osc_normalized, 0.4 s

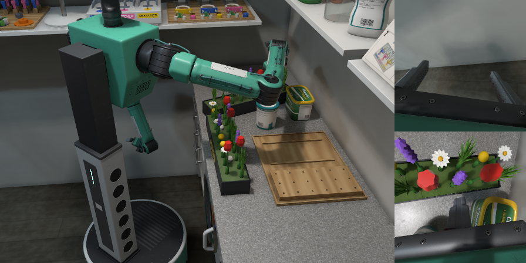R 681 -407 1104, 39 24 -89, 86 -43 26, 0. L 330 286 587, 24 86 -44, 59 -49 -64, 110. Base. Camera -894 -1175 1939, 65 52 -56, 62 -79 -2

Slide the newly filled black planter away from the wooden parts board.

[0.043, -0.066, -0.460, 0.000, 0.000, 0.000, 1.00, 0.000, 0.000, 0.000, 0.000, 0.000, 0.000, -1.00, 0.000, 0.000, 0.000]
